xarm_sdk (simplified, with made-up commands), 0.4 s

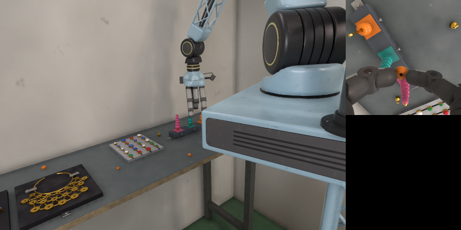R 552 -295 138, 0 0 -100, -67 74 0, 11, tips 0 -21 158, 30 95 177, 0 13 160, -30 98 175. Base. Camera -55 582 457, 62 -72 -31, -77 -63 -7
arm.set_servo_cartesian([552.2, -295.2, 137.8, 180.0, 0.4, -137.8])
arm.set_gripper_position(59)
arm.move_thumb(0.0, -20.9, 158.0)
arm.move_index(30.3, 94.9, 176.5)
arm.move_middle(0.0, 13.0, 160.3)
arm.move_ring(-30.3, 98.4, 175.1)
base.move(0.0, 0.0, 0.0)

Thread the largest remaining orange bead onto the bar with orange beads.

arm.set_servo_cartesian([567.1, -374.0, 155.5, 180.2, 0.3, -137.8])
arm.set_gripper_position(0)
arm.move_thumb(0.0, -17.4, 156.2)
arm.move_index(30.3, 94.8, 176.6)
arm.move_middle(0.0, 8.0, 157.5)
arm.move_ring(-30.3, 98.1, 175.3)
base.move(0.1, 0.0, 0.0)
